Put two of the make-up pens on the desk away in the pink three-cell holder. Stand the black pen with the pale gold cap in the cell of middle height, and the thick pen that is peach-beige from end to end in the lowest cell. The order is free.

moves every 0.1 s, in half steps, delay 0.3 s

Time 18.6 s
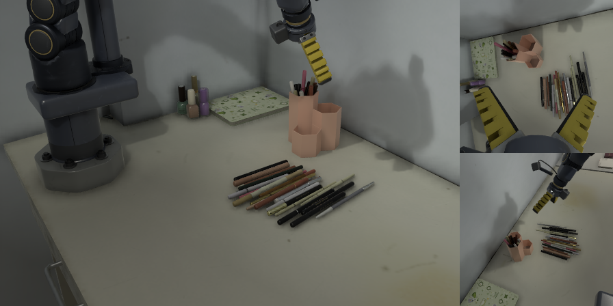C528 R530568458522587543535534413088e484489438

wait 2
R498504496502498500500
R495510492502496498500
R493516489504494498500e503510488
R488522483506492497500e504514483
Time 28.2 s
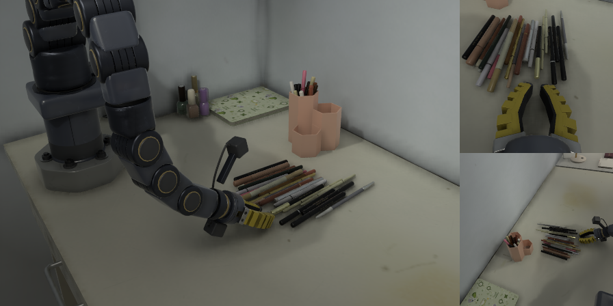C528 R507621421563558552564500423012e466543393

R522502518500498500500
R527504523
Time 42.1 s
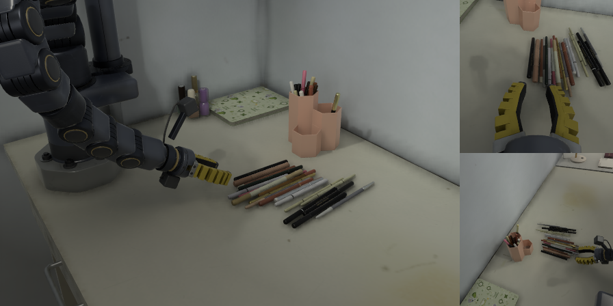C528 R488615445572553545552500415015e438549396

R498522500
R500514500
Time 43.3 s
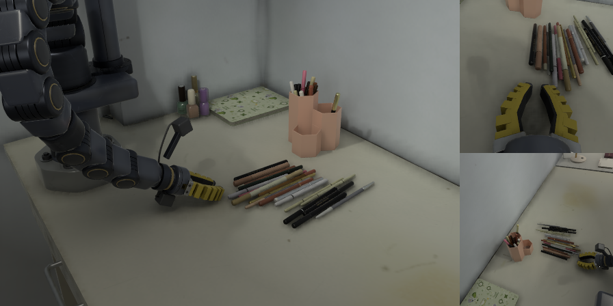C528 R486622444573552545552500415014e438556395

R509506507
R519504512e525504509
R530502519e537506512
R535504523
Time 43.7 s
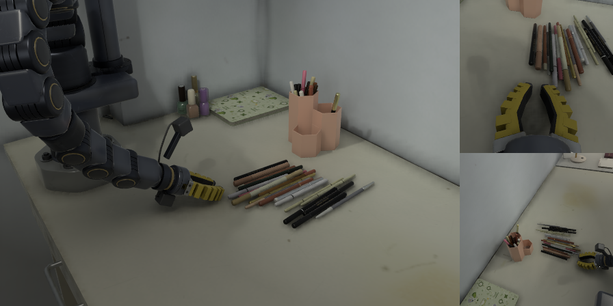C528 R486622444572553545553500415014e438555395

R535504523
R534504521
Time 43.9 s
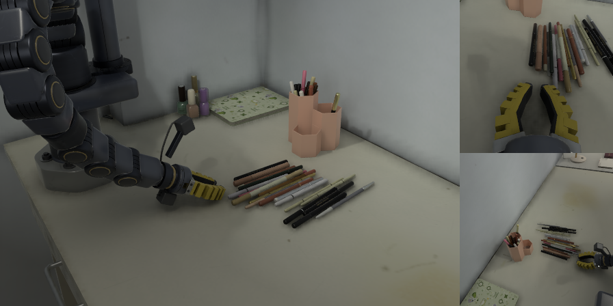C528 R488621445572553545553500415014e442555396

R532504521
R502500500500500500500
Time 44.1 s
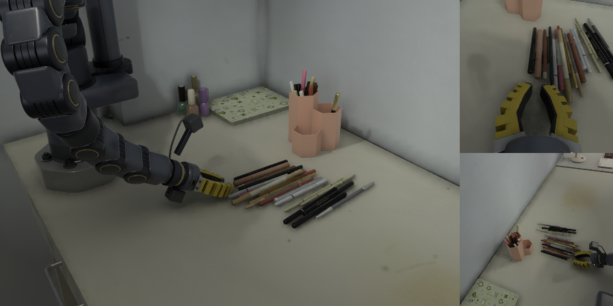C528 R493622448572553544553500415014e445556398

hold
hold
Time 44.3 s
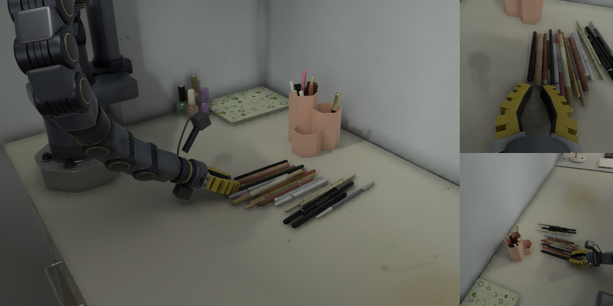C528 R493622448572553545553500415014e446556398

hold
hold
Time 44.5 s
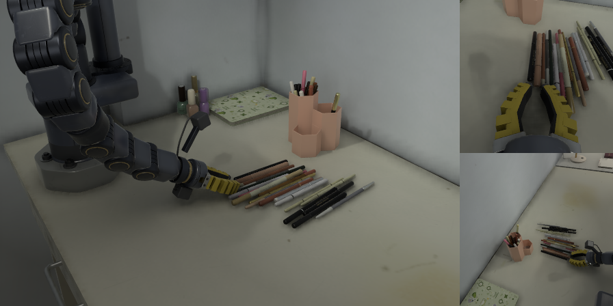C528 R493622448572553545553500415014e446556398

R498500498
R498498498
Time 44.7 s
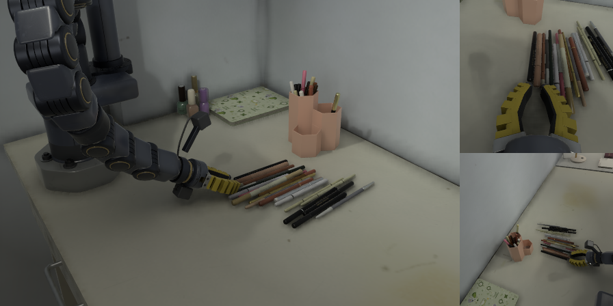C528 R493622448572553545553500415014e446556398

R504498502
R513500507
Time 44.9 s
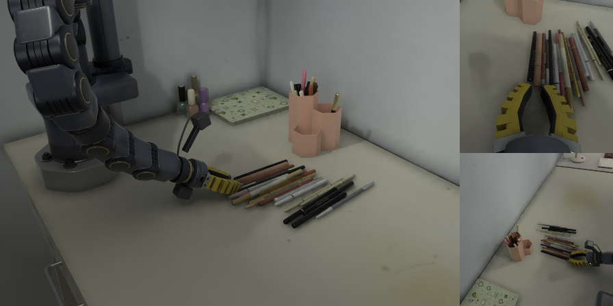C528 R493621448572553545553500415014e446556398

R517502512
R520502514
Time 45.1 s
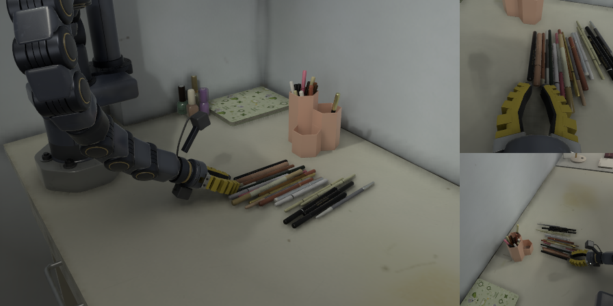C528 R493621448572553545553500415014e446555398

R517504510
R513506507500500500500
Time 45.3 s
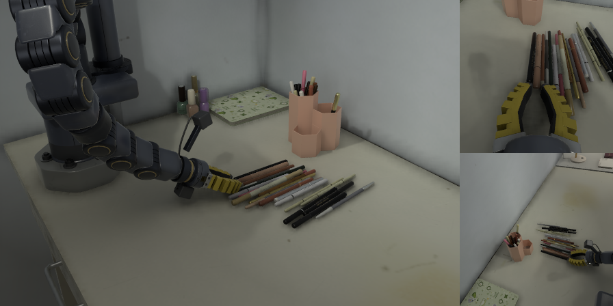C528 R495622450572553545553500415014e448556399

R506508503
R504508502500500500490
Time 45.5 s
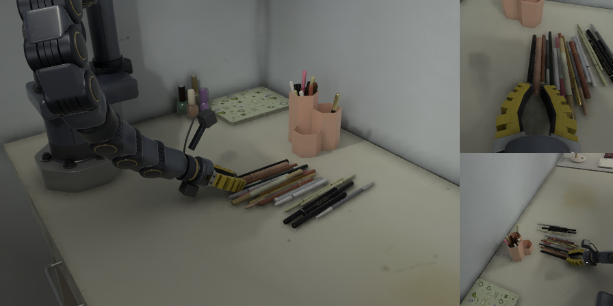C528 R497621451572553545553500415013e451556400

hold
R502508502500500500493
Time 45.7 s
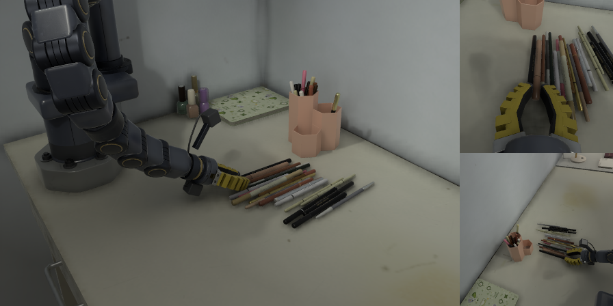C528 R498622451572553545553500415013e451556401

hold
hold
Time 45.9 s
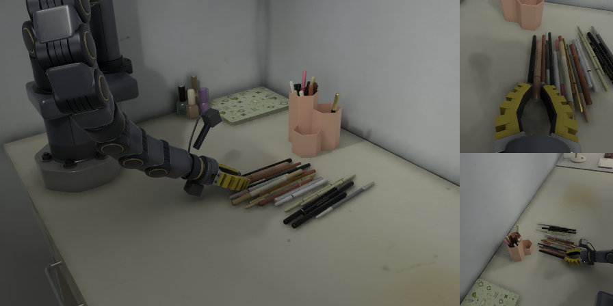C528 R498622451572553545553500415011e451556401

hold
R504508502500500502497
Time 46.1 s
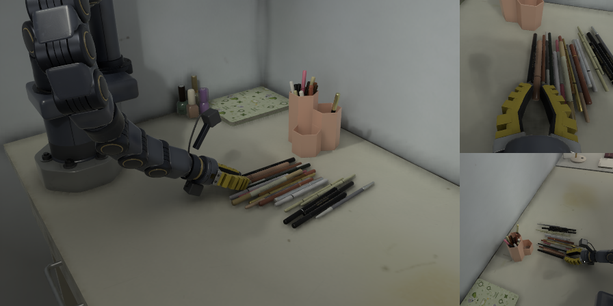C528 R498622451572552545553500415010e451556401

hold
hold
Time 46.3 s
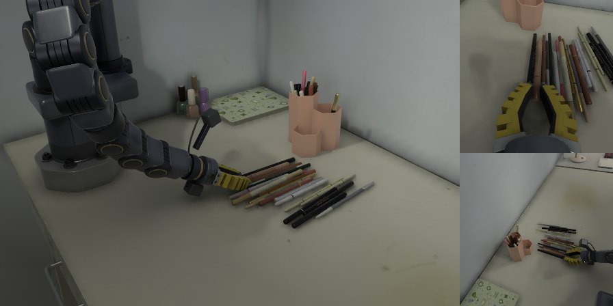C528 R498622451572552545553500415010e451556401

R502508502500500500497
hold
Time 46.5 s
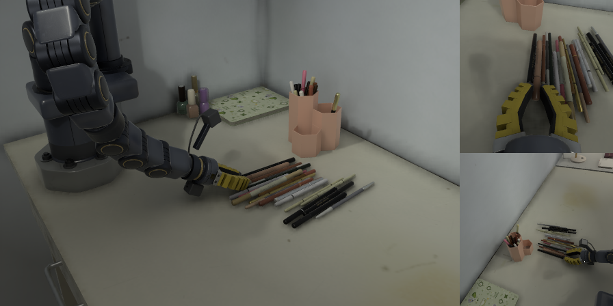C528 R498622451572552545553500415010e451556401

R502504502
R502498502500500502497
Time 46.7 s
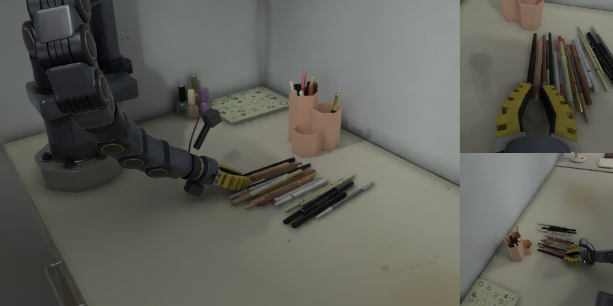C528 R498622451572552545553500415010e451556401

R502486502
R500474502
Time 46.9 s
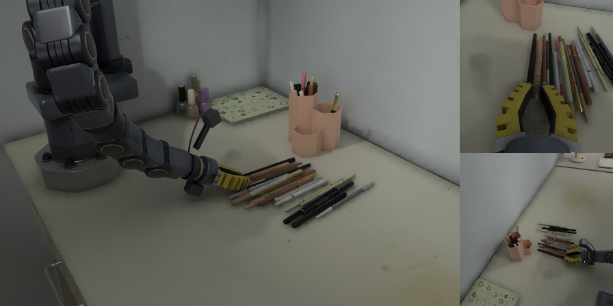C528 R498622451572552545553500415009e451556401

R500470500
R500474500
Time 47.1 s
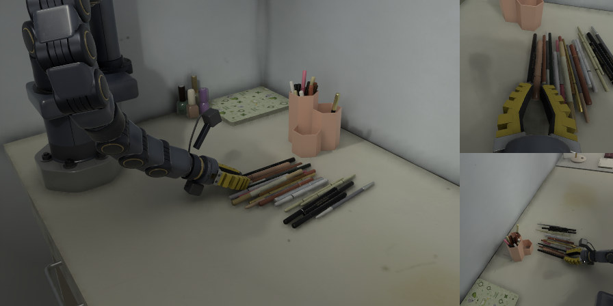C528 R498621451572553545553500415009e451555401

R498484500
hold
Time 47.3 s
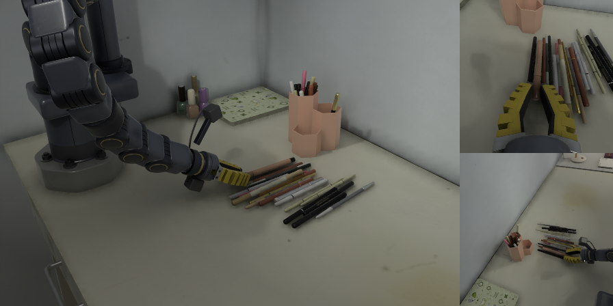C528 R498617451572553545553500415009e449552401

hold
hold
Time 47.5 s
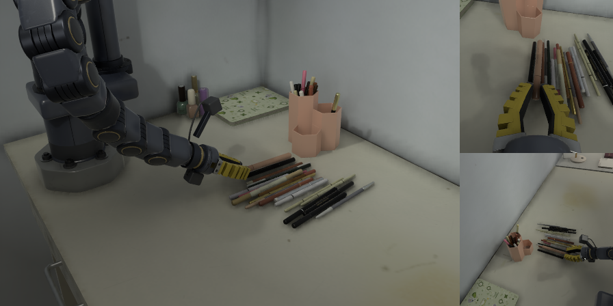C528 R498615452572553545553500415009e448551400

R504496500494496497500
R506490499487490495500
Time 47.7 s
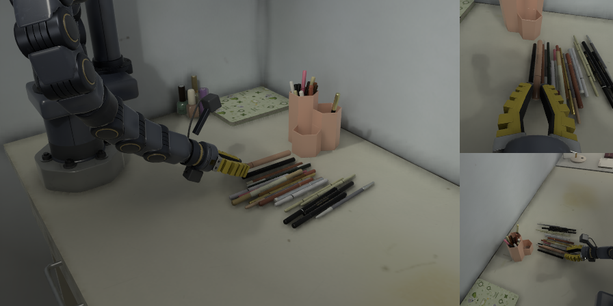C528 R498615451572553545553500415009e448551400

R510482499479482492500
R514474501471474487500
R516468502462466484500
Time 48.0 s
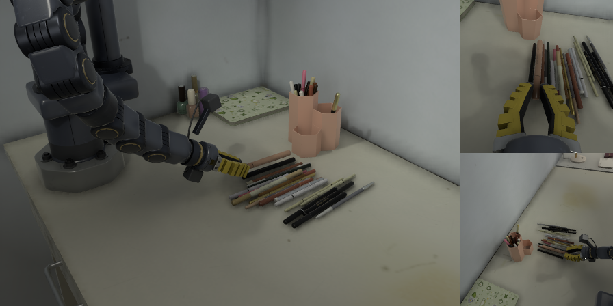C528 R499614451572553545555497416009e449549401

R520464500458462482500
R522462502456458480500e553426525
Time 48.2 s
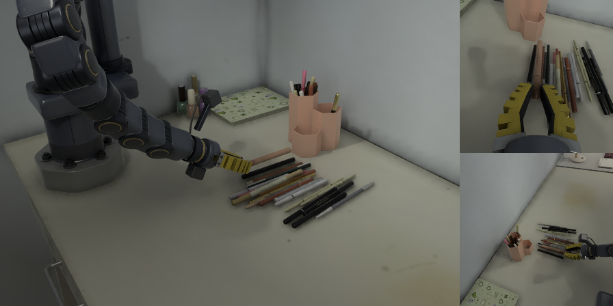C528 R500612451570555546561488422009e451545401

R523464504458456480500
R523466504460456480500
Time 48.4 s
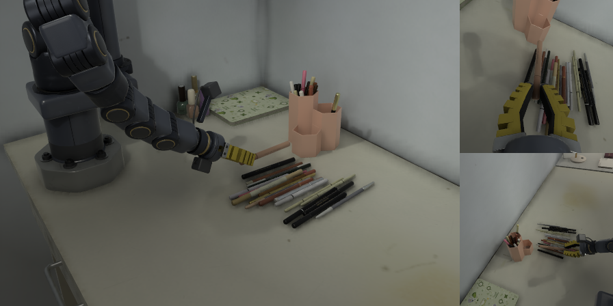C528 R502608451567557547570472434009e456538403

R523466504460456480500
R521468504460456480500
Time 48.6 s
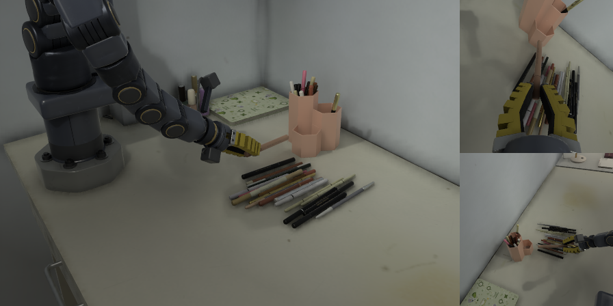C528 R504604452564560548576457452009e462530407

R521468506462456480500
R521470508464454480500
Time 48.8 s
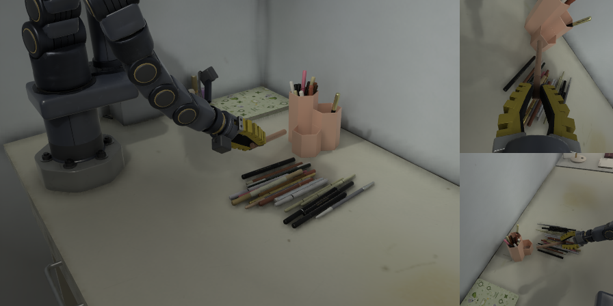C528 R507600452560563549579445472009e467522411

R521472510464452480500
R521472510464452480500e538454554
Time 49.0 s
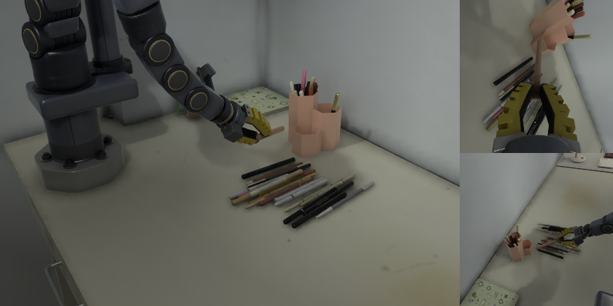C528 R509597452557566549577437495009e471516415

R521474510468452479500e536460555
R521476510470452479500e531466549
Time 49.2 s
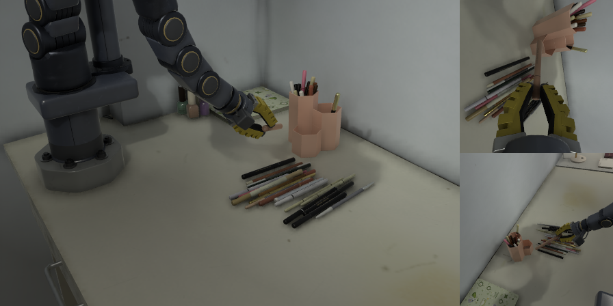C528 R512593453553568550571432517009e475511421

R521478512467450477500
R520478514469448477500
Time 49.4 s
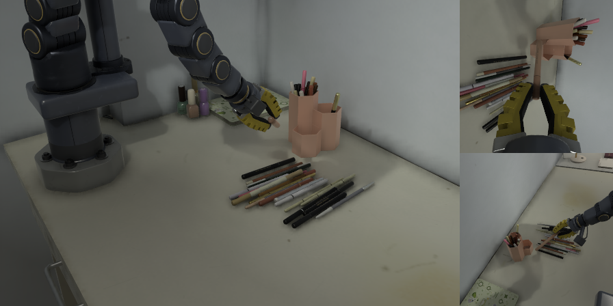C528 R515590455549571551557430544009e479506427

R520478516472448479500
R520482516472448479500
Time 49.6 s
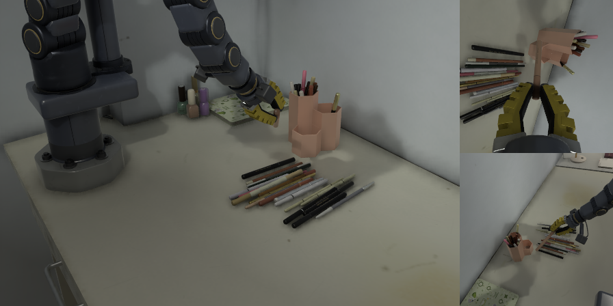C528 R517588456546573551545432557009e481503432

R520484516474448479500
R518486518476448478500
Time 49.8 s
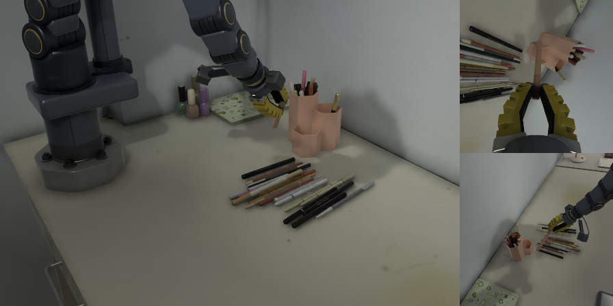C528 R519585458542575551526436572009e484500437

R520486522476448478500e519490544
R520488522478446478500
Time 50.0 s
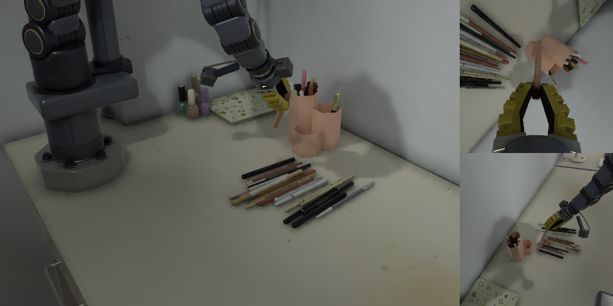C528 R521583459538577551505443582009e486498441

R520490522480446478500
R518492520482452482500
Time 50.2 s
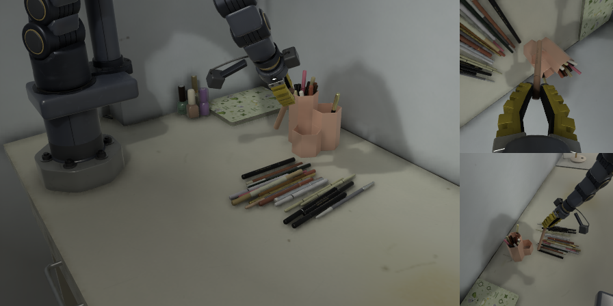C528 R523582462534579551484451586009e488497446

R516492520484458484500
R510496515489470487500
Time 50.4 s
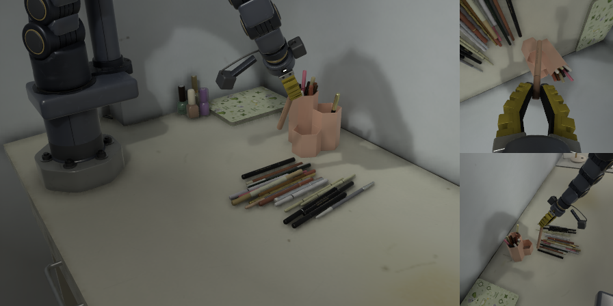C528 R525580464530580551462460584009e490496450

R505498510493482493500
hold
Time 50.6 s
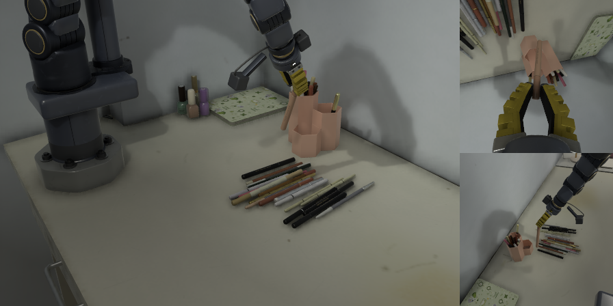C528 R528579467526582551445469578009e491496453

R502500502500498500500
hold
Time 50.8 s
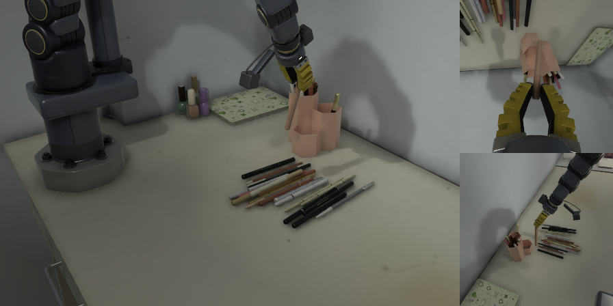C528 R528579468524583550436475572009e492496454

hold
R502494504498494496500
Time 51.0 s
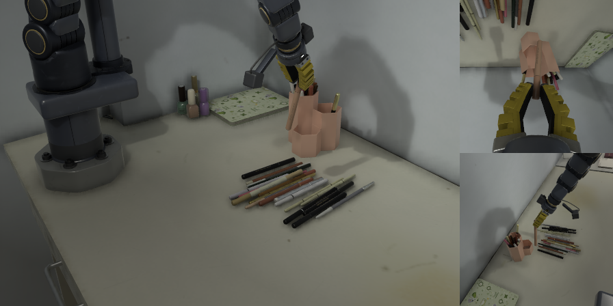C528 R529579468524583550435475572009e492496454

R507488509495486492500
R512482515493474489500
